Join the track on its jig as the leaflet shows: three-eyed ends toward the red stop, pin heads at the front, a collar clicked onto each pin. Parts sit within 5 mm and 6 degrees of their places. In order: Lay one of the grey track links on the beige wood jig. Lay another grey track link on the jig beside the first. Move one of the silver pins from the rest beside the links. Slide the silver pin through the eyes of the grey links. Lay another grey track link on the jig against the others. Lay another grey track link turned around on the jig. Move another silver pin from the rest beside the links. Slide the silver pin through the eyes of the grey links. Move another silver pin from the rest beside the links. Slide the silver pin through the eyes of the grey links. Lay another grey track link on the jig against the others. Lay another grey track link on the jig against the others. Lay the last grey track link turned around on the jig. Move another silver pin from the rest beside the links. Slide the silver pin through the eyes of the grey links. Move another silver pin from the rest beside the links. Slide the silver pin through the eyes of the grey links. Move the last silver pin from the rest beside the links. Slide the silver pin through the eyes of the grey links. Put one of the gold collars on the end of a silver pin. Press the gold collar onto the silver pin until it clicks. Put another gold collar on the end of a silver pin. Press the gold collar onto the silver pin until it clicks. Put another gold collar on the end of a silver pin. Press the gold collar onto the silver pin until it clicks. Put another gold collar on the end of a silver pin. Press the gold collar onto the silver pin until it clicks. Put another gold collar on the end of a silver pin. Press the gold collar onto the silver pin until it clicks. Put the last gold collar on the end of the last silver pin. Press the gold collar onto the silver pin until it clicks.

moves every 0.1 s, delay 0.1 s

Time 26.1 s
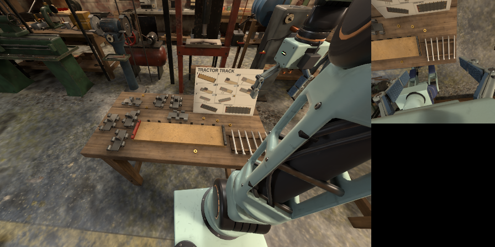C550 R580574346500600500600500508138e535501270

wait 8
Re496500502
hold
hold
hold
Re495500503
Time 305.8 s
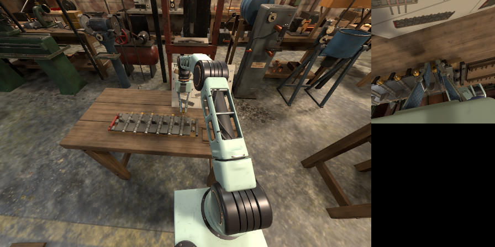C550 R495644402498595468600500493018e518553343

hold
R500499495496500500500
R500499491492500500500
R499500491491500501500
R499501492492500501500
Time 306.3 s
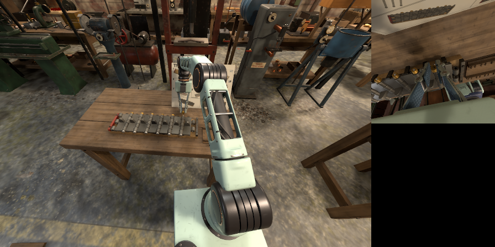C550 R495644399497591459600500493018e518558345

R500505495494500500500
R500509497
R500511499
R500510500
hold
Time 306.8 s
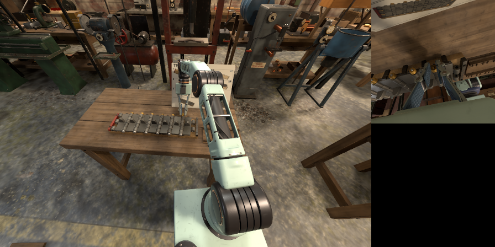C550 R495647397497589454600500493018e517563347

R501507500
hold
hold
R501502503504500499500
R501498507508500499500
R502498512512500499500
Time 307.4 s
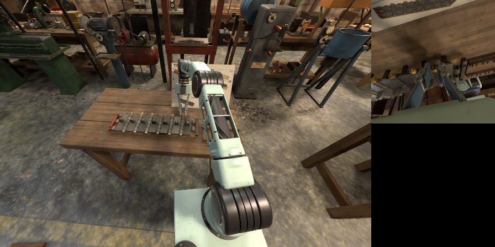C550 R495646398497590457600500493018e517559345

R502501513513500499500
R500504507511500500500
R499506501508500500500
R500504499
hold
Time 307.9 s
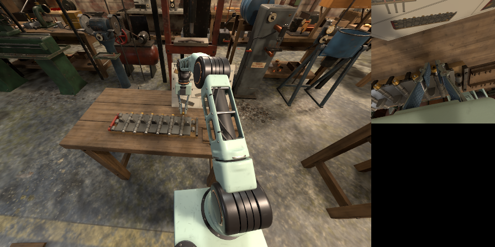C550 R495648401498597475600500493018e518548341

hold
hold
R501500498
R501500496
R500500496
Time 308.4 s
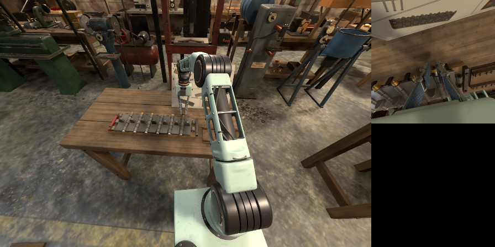C550 R495648401498597475600500493018e518547340

R499500497
R499500497
R500500497
R500500497
R500501497
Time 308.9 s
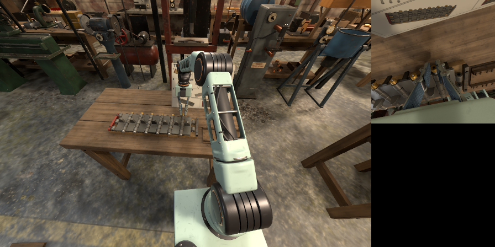C550 R495649399498597475600500493018e518546339

R500502498499500500500
R500503498497500500500
R499504499492500500500
R499504498487500501500
R499504497487500501500
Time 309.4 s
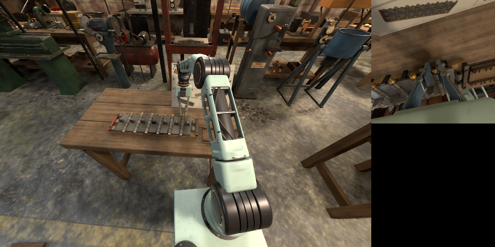C550 R495649398498593463600499493018e518555344

R499503496490501501500
R499502496494500501500
R499501497499500501500
R499500498508500500500
R499499498514500499500
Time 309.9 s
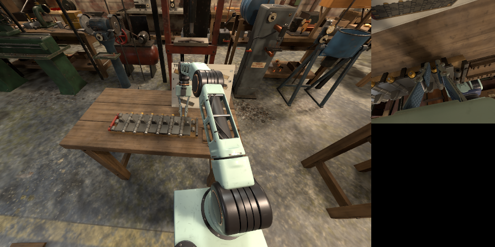C550 R495650396497591459600500493018e518557345

R499499499514500499500
R499499501511500499500
R499499502510500499500
R500499502509500499500
R500500502506500500500
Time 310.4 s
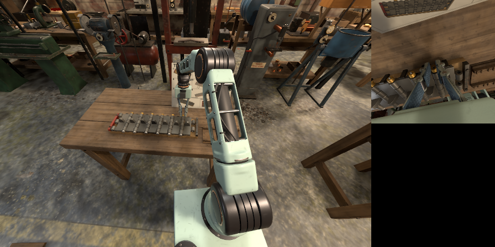C550 R495649396499598480600500493018e518540336

R500500502502500500500
hold
hold
R500500500
R500500499501500500510
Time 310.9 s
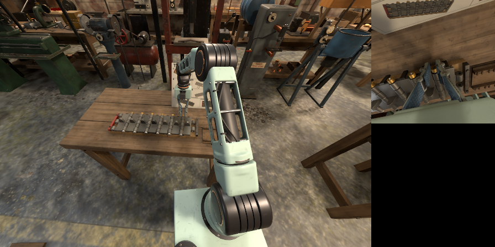C550 R495649397499598481600500493017e518539335

R500500499500500500507
hold
R500500500
R500498500501500500500
R500492499505500500500
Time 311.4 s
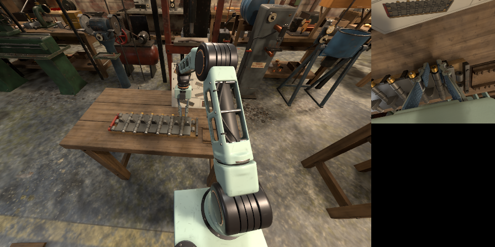C550 R495648396499598482600500493025e518539334

R500486498510500499500
R500487497513500499500e502471476
R499492497513500499484e502475476
R500496498513500499500
R500498498512500499500
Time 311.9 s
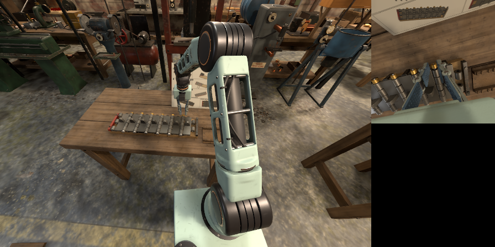C550 R495643395501600505600500493016e518525323

R499504499508500499500
R500509500
R500513499
R500512499
R500513499
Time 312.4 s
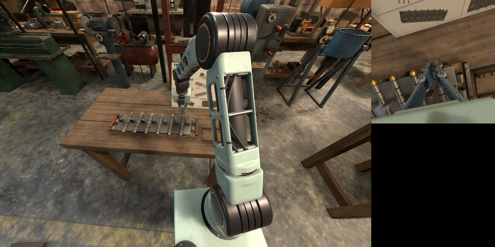C550 R495645396501599513600500493007e517523321

hold
hold
R502515497499500508500
R503516494500500516500
R502517494500500519500
R501517494499500519500
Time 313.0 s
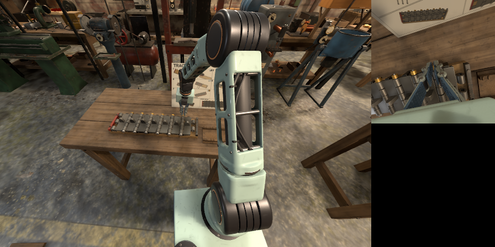C550 R495645395485598514599516493008e529522321

R499517494499499519500
R497516494499499516500
R493515494498500502500
R489513494497500488500
R488513494497499481500
